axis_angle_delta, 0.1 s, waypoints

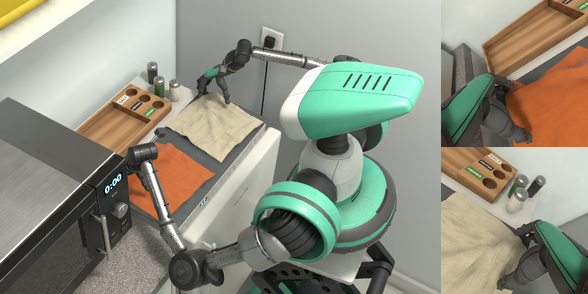R 543 -364 894, -13 12 -98, 99 -6 -14, 96, tips 15 -7 124, 21 101 126, 3 110 124, -12 101 122, -28 100 105. L 573 97 893, -14 -11 -98, -99 8 13, 96, tips 15 7 124, 21 -101 125, 3 -110 124, -12 -101 122, -28 -101 104. Base. Camera -111 995 2211, 29 -63 -72, -89 -46 5

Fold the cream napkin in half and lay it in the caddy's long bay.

right position: -1.8 -0.2 1.6; rotation: -0.58 -0.74 0.34 3.8; gripper: 9.2; thumb: 0.0 0.0 0.0; index: 0.0 0.0 0.0; middle: 0.1 -0.9 0.1; ring: 0.0 0.1 0.0; little: 0.0 0.0 0.0
left position: -2.0 -7.9 1.5; rotation: 0.29 -0.71 -0.63 4.7; gripper: 9.3; thumb: 0.0 0.1 0.0; index: 0.0 0.0 0.0; middle: 0.1 0.9 0.1; ring: 0.0 -0.1 0.0; little: 0.0 0.0 0.0
base: -0.1 0.0 0.0
